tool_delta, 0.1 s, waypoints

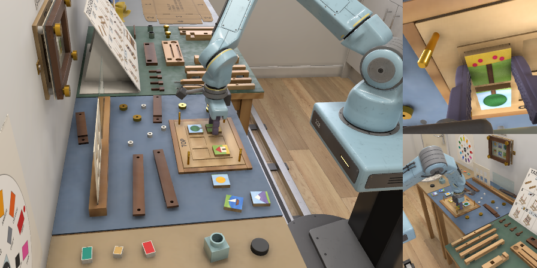R 67 614 967, -1 100 0, 17 0 -99, 39. Base. Camera 640, 3 56 83, 100 -6 0

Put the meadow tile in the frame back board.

R500500500500500500506 B500500500
